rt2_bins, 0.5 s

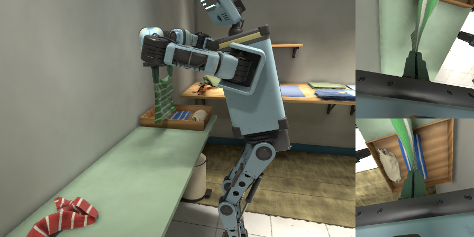R 438 -130 316, 0 1 -100, 100 -1 0, 2. L 442 96 318, -1 1 -100, -100 2 1, 2. Base. Camera -32 1307 548, 27 -91 -32, -96 -28 -3

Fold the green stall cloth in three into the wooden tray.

0 129 66 129 128 128 128 249 128 67 129 128 128 128 248 128 128 128
